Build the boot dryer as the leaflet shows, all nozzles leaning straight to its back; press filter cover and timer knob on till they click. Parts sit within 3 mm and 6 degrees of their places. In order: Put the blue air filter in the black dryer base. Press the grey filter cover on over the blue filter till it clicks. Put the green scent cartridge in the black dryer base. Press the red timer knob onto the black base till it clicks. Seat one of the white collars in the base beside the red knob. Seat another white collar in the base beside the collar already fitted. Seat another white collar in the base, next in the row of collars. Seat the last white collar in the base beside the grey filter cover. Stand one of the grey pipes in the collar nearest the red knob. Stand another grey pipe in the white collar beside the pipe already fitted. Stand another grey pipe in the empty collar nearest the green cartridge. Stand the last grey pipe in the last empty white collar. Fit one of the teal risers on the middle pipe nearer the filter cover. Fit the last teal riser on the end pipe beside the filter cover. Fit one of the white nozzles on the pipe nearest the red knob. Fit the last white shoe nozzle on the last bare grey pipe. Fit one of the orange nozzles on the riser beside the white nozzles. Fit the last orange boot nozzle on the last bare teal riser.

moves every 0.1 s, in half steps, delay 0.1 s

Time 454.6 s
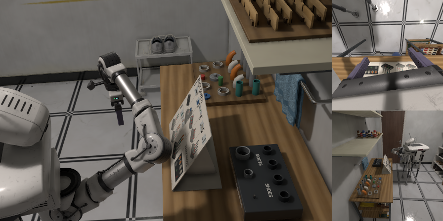C535 R440711547500600500479500598110e477694476

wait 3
Re502496498
R500502500e504494498
Re506492498
Re506490496
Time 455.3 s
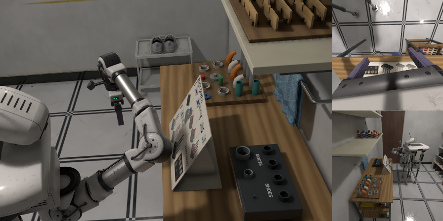C535 R440711547500600501478499598110e478693476

Re506488496
Re508488496
Re510486496
Re510482496
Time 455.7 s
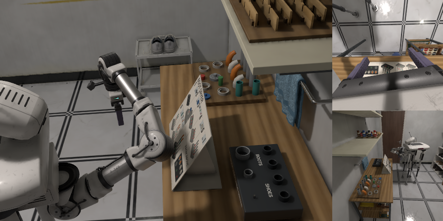C535 R440711547500600500478500598110e479691475

Re510482496
Re508482494
Re508482494
Re508480496
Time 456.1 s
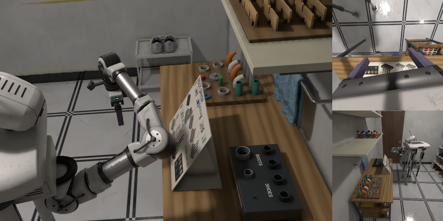C535 R440711547500600500479500598110e481687474

Re510480496
Re510478496
Re510478494
Re508478494
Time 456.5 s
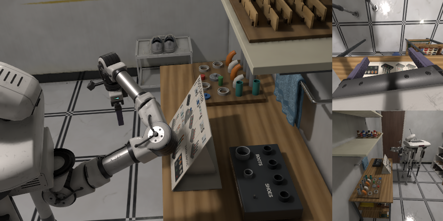C535 R440711547500600500478500598110e483683473

Re508480496
Re508480496
Re508478496
Re508478496
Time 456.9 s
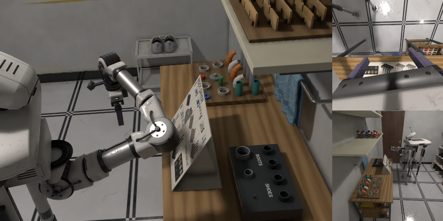C535 R440711547500600500479500598110e485678473

R498500500e508478496
Re506478496
Re506480496
Re506480498
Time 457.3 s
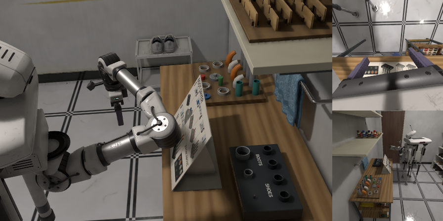C535 R440711547500600500479500598110e486673472

R500498500e506478498
Re506478496
Re504478496
Re504480498
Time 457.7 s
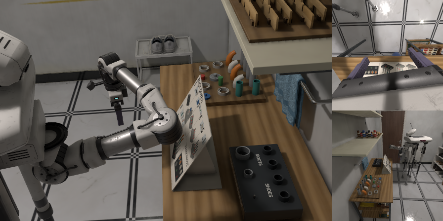C535 R440711547500600500479500598110e487668472

R500498500e506480496
Re504482498
Re502486498
Re502492498
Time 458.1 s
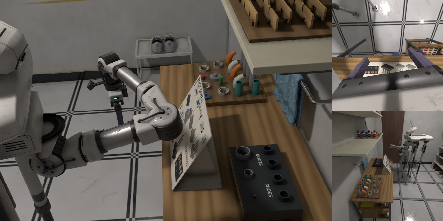C535 R440711547500600500479500598110e488665471

R500498500e502492498
Re502492500
hold
hold
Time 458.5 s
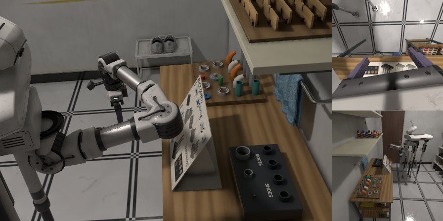C535 R440711547500600500479500598110e488663471

hold
hold
E501502
R500498500 E511518
E526544
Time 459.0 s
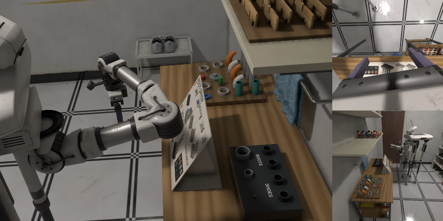C535 R440711547500600500479500598110e488663471

E539567
E541572
E530553
hold
